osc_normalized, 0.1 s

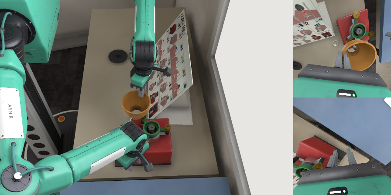R 427 -425 923, 0 0 -100, -72 -69 1, 30. L 464 -170 1021, -5 -7 -100, -46 -89 9, 4. Base. Camera 457 -853 1887, 2 61 -79, 100 -3 0

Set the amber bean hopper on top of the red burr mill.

[0.000, 0.000, 0.000, 0.000, 0.000, 0.000, 0.45, 0.101, -0.084, 0.017, 0.000, 0.000, 0.000, 0.99, 0.000, 0.000, 0.000]
